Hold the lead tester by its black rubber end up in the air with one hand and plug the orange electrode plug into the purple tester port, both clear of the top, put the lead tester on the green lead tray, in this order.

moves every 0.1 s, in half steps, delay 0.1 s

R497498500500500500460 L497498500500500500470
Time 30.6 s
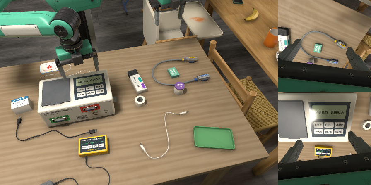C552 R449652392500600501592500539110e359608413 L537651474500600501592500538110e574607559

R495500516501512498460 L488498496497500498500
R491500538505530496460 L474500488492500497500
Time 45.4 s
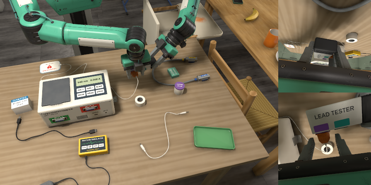C552 R499680416497599512595499530050e408622425 L515681435436573476536500407048e572614536

R490444497
R478420496
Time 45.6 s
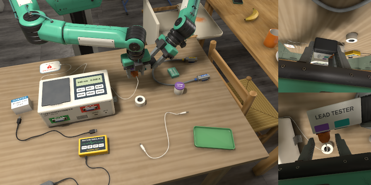C552 R499678416497599512595499530050e408620425 L515681435436573476536500407048e572614536

R464410495 L498494499500498500500
R445410496 L507486490500484500500
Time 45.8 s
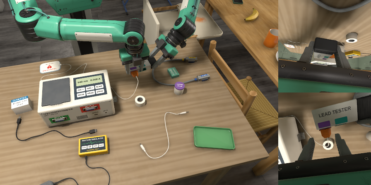C552 R497670415498599512595499530050e406616424 L515681435436573476536500407048e572614536

R430418497 L517480480500468500500
R414430498 L524476475499462502500
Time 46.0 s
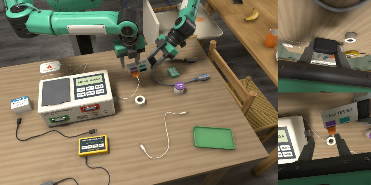C552 R492660414498599512595499530050e400611421 L516680433437573472541501409048e572613536

R406442499 L526478475499460502500e500476507
R401454498 L526480475500460500500e500472507
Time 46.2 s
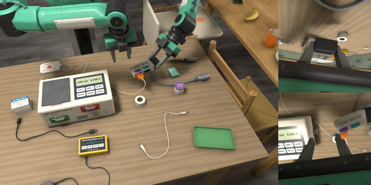C552 R483652414498599512595498530050e391608418 L519677431442572463554501416048e572612539

R397464497 L528482473500462500500e497476498
R391472498 L529486472498462499500
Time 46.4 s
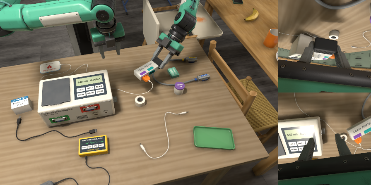C552 R472647414498599512595498530050e381606416 L522676428448573455566501425048e572608540

R391480498e404494491 L528488473498462499500
R393484499e398476499 L529488474500462500500
